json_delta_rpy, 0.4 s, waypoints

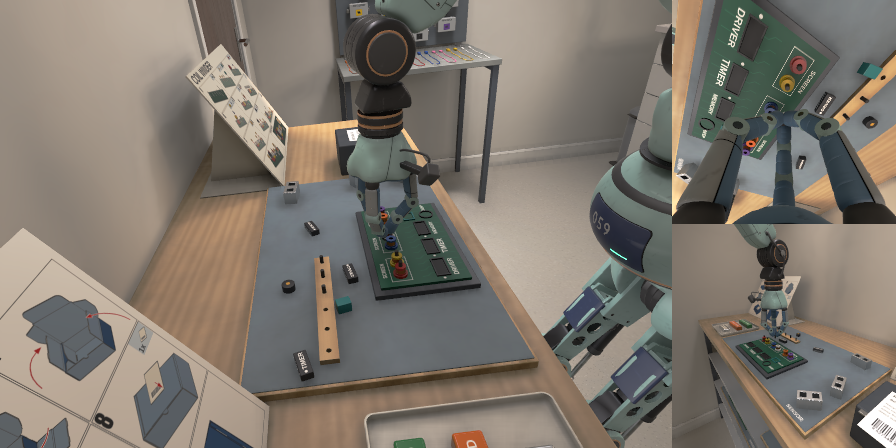R 489 61 78, 1 0 -100, 100 2 1, 1, tips 0 -8 146, 6 3 146, -9 5 146. Base. Camera 567 591 417, -1 -85 -52, -99 7 -9

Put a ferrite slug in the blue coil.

{"arm": {"position": {"x": -13.6, "y": -14.2, "z": -3.3}, "rotation": {"roll": 0.0, "pitch": 0.0, "yaw": 8.9}, "grip": 0.00, "thumb": {"thumb_x": 0.0, "thumb_y": 6.1, "thumb_z": -3.5}, "index": {"index_x": -7.9, "index_y": -3.8, "index_z": -4.8}, "middle": {"middle_x": 8.4, "middle_y": -4.4, "middle_z": -4.9}}, "base": {"forward": -0.1, "left": 0.0, "turn_left": 0.0}}
